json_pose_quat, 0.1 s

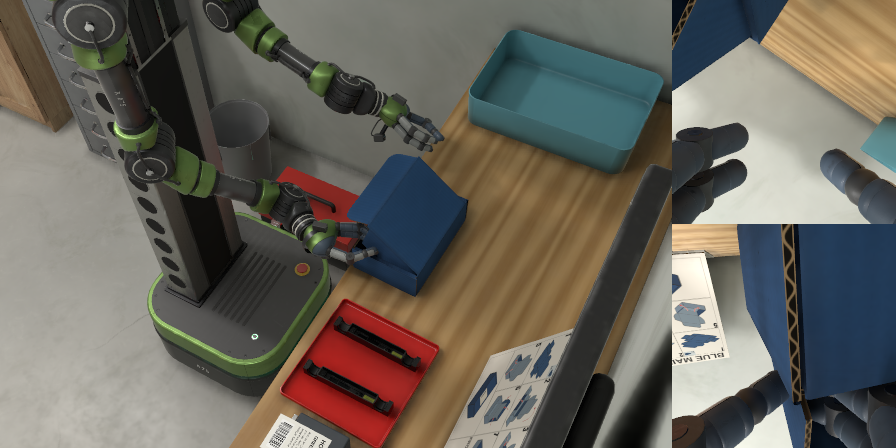R 525 -81 101, 98 21 1, -21 98 -2, 0, tips 0 -4 144, 12 9 146, -12 11 145. L 519 231 144, 97 -11 -23, -2 88 -48, 41, tips 0 30 145, 12 -29 147, -12 -28 147. Base. Camera 1010 -933 1522, -33 49 -80, 86 50 -5
{"right": {"position": [0.525, -0.081, 0.101], "rotation": [0.707, -0.081, 0.700, 0.069], "gripper": 0.000, "thumb": [0.000, -0.004, 0.144], "index": [0.012, 0.009, 0.146], "middle": [-0.012, 0.011, 0.145]}, "left": {"position": [0.519, 0.231, 0.144], "rotation": [0.589, -0.158, 0.769, -0.192], "gripper": 0.041, "thumb": [0.000, 0.030, 0.145], "index": [0.012, -0.029, 0.147], "middle": [-0.012, -0.028, 0.147]}, "base": [0.000, 0.000, 0.000]}

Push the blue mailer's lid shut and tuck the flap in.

{"right": {"position": [0.525, -0.081, 0.100], "rotation": [0.707, -0.083, 0.699, 0.067], "thumb": [0.000, 0.022, 0.128], "index": [0.012, -0.021, 0.128], "middle": [-0.012, -0.003, 0.138]}, "left": {"position": [0.555, 0.217, 0.155], "rotation": [0.524, -0.230, 0.768, -0.288], "gripper": 0.053, "thumb": [0.000, 0.038, 0.145], "index": [0.012, -0.037, 0.147], "middle": [-0.012, -0.036, 0.147]}}
